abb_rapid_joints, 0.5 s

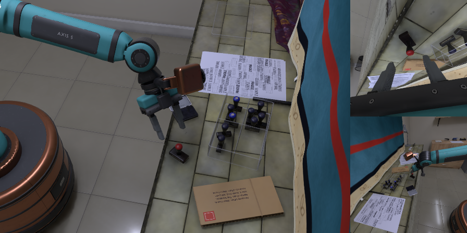R joints -45 14 89 -30 55 58, 705 522 948, 58 0 -81, 0 100 0, 59. Camera 1224 195 1750, -53 35 -77, 56 83 -1
MoveAbsJ [-45.4,13.6,88.7,-30.3,54.8,58.4], vmax, fine, tool0;
g_MoveTo 58.8;

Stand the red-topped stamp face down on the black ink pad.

MoveAbsJ [-44.7,15.2,89.3,-30.8,52.7,58.9], vmax, fine, tool0;
g_MoveTo 55.4;
